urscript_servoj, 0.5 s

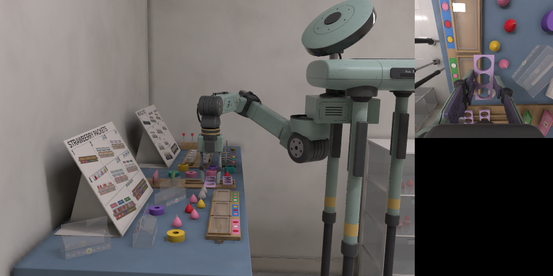R joints 57 109 -73 128 114 -93 -16, 565 66 89, 0 -4 -100, 100 1 0, 38. Torso joints 592. Base. Camera 491 1388 447, 6 -98 -16, -100 -7 1
servoj([0.9907, 1.8990, -1.2800, 2.2421, 1.9962, -1.6186, -0.2804])
rq_move(174)
set_torso([0.592])
set_base([0.000, 0.000, 0.0000])

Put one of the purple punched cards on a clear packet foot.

servoj([0.6854, 1.9118, -1.3195, 2.2511, 1.9945, -1.5891, 0.0292])
rq_move(187)
